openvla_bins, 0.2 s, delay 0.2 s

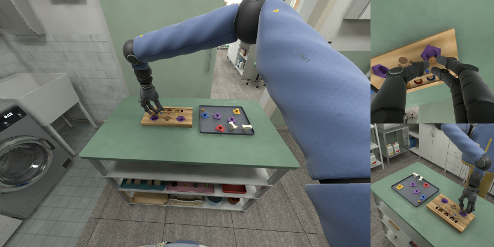R -196 -76 798, 0 63 77, -90 -34 28, 8, tips 0 -17 176, 15 19 178, -15 8 177. Base. Camera 556, 0 -74 -67

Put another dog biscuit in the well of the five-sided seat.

128 132 132 128 128 128 0 128 128 128 128 128 128 128 128 128 128 128 128
